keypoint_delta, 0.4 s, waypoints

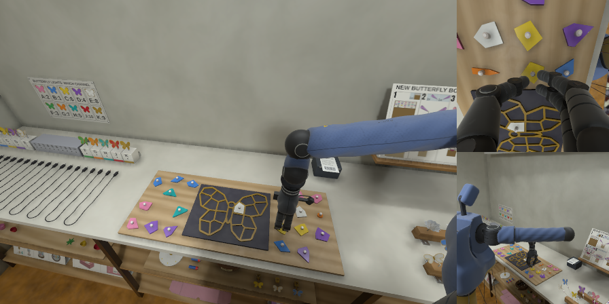R 207 717 468, 0 100 1, -27 1 -96, 13, tips 0 -18 177, 15 17 178, -15 17 178. Head -17 38. Camera 784, 0 62 78, 100 0 0

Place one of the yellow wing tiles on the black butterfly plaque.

R500527502502500503499500495t500499500i500500500m500500500
